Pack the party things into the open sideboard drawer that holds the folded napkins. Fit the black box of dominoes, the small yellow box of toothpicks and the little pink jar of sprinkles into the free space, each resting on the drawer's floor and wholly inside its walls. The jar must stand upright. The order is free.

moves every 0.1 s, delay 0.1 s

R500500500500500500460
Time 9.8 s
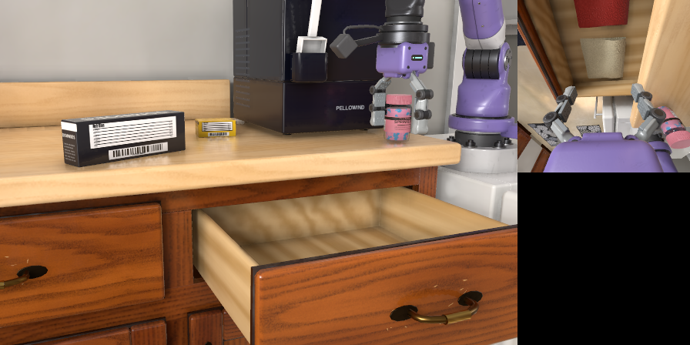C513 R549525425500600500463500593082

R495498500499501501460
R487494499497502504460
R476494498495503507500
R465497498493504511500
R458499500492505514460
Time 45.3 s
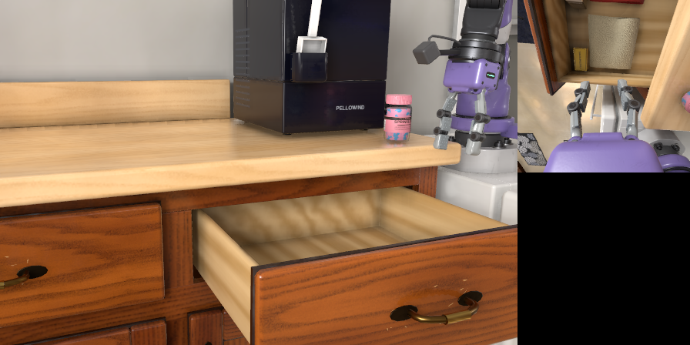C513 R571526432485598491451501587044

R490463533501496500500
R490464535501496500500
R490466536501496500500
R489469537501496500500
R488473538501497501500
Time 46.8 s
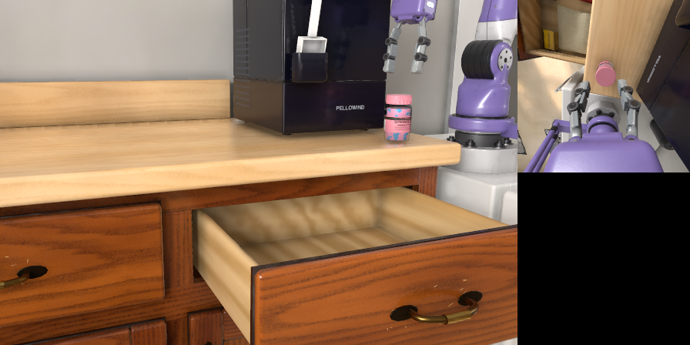C513 R562504467486598489440500580044

R500514502
R499514502
R499515501
R500516501
R500518500
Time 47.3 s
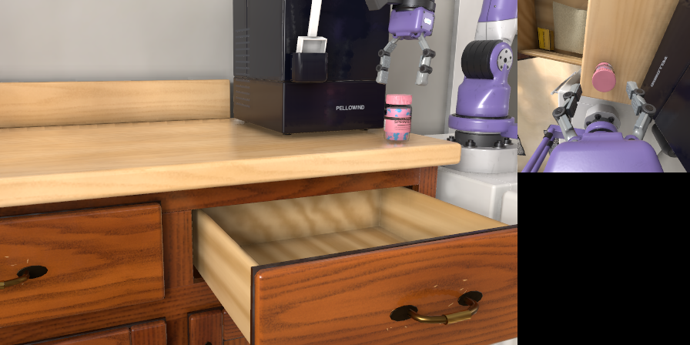C513 R561512468486598489440500580082

R499519500
R499517500
R499514500
R499508499
hold
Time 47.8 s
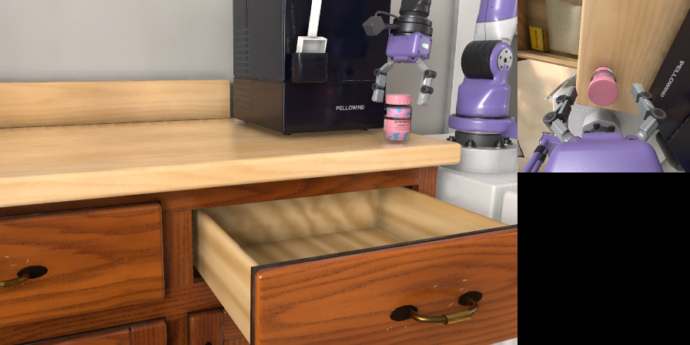C513 R561521468486598489440500580082

hold
hold
R500500500500500500460
R500500500500500500460
R501500500500500500460
hold
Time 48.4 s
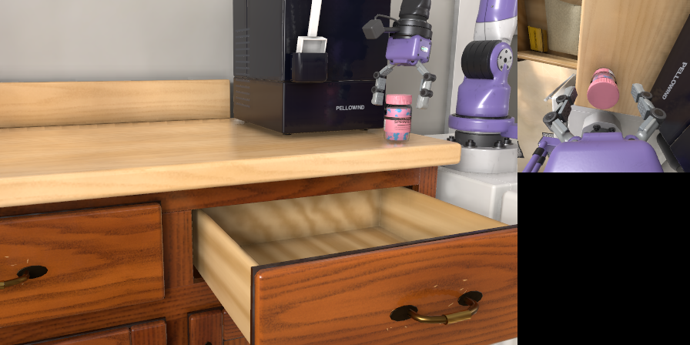C513 R561521467486598489440500580073

R500500500500500500466
hold
hold
hold
R500501500500500500494
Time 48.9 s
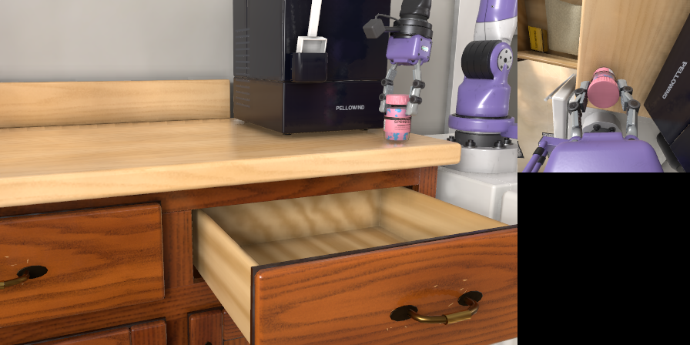C513 R561521467486598489440500580044

hold
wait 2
R500490499500498500500
R500481496500497500500
R500479484500494500500
R500484470500491500500
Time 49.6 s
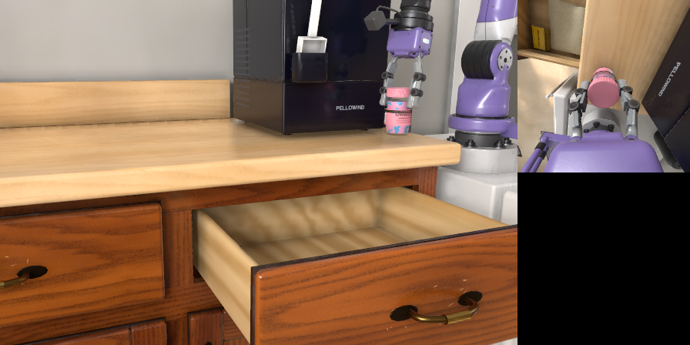C513 R561516466486598489438500578043

R500494458500488500500
R501504451500486500500
R501512448499486500500
R501518449499486500500
R501523451499486500500
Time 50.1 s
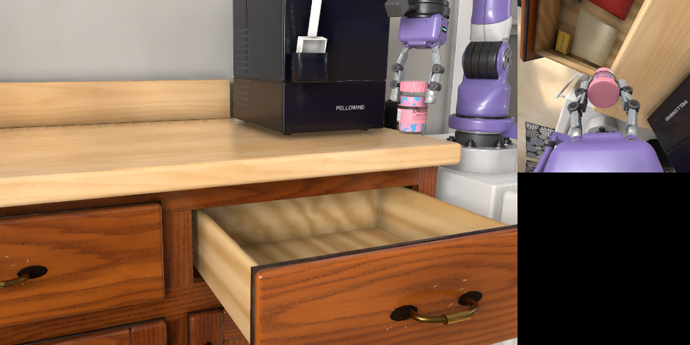C513 R561517441489599487421499561043

R501526452498486500500
R501529454498486500500
R501532457499485500500
R500535459499485500500
R500537462499486500500
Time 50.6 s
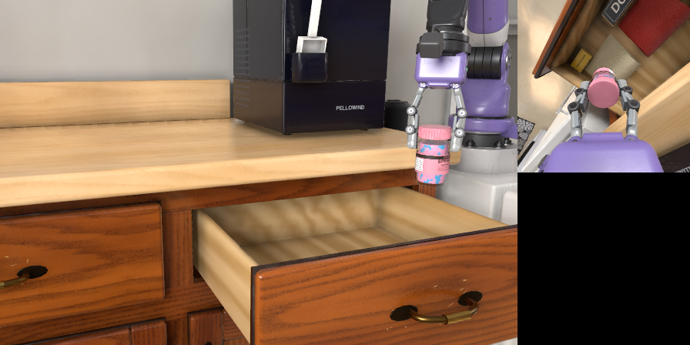C513 R561532416494599485407500538043

R501540468499487500500
R500540474498487501500
R500532483498490501500
R500523492499493500500
R500512497
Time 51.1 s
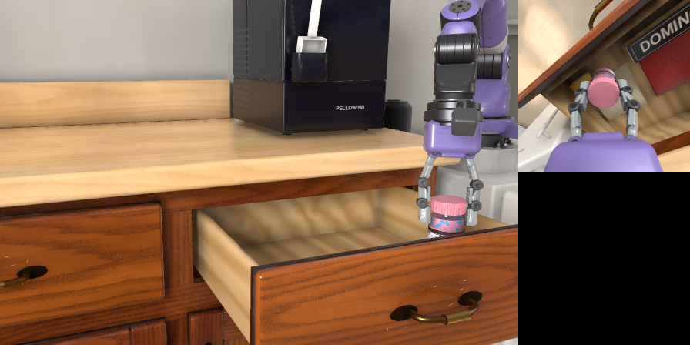C513 R560552402497598483401500516043

R499504500
hold
hold
R500509499
R501519499
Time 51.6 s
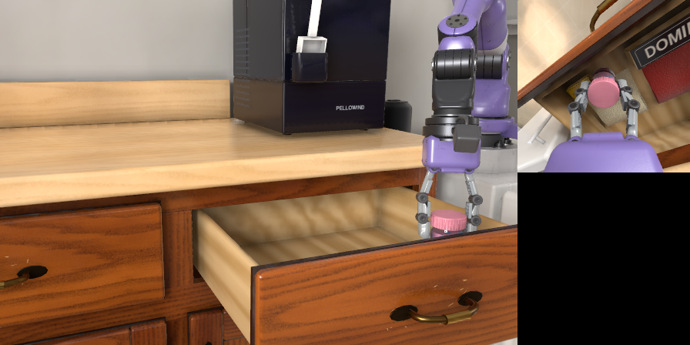C513 R560554402497598482401500515043

R501521499
R500518500
R500514500
R500510500
R500505500
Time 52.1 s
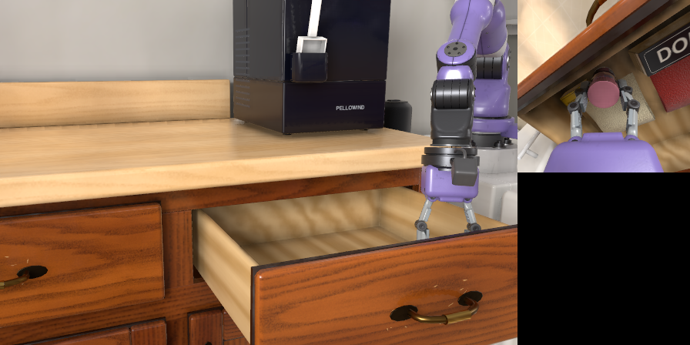C513 R560564401498598483401500515043

hold
hold
R500500500500500500510
hold
hold
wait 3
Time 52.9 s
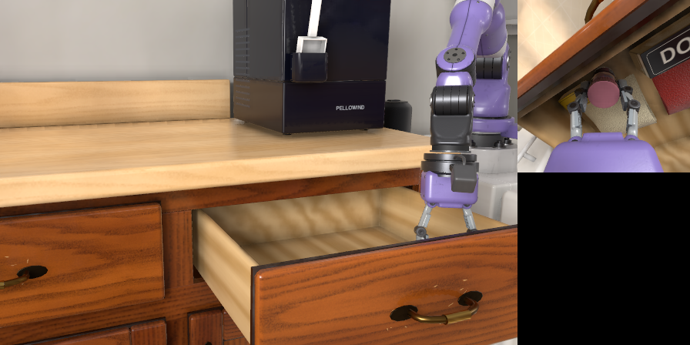C513 R560565401497598483401500515053

hold
hold
R500492500
R500483500
R500474500
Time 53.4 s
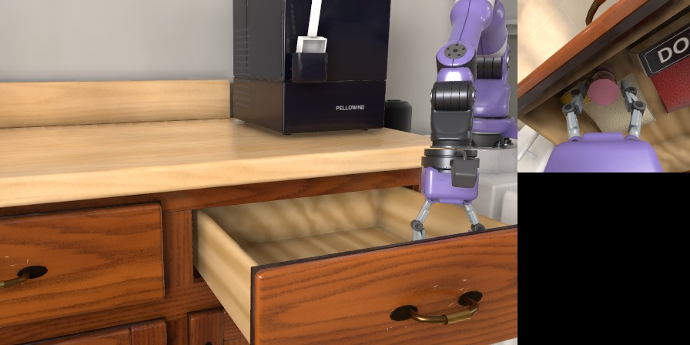C513 R560562401497598482401500515053

R501467501
R502461503
R504458506
R508460511
R510466515
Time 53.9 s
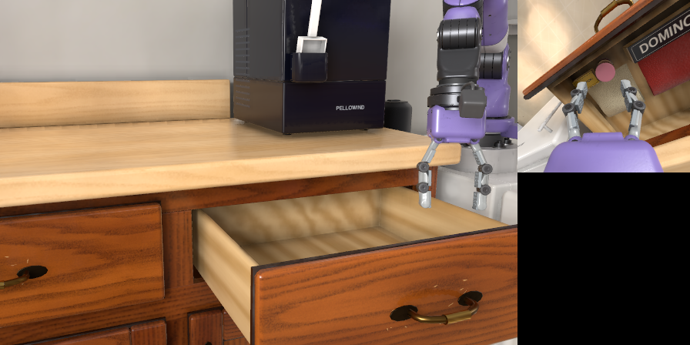C513 R563540404497598482401500515053

R509476514
R507485510
R504493506
R501498502
hold
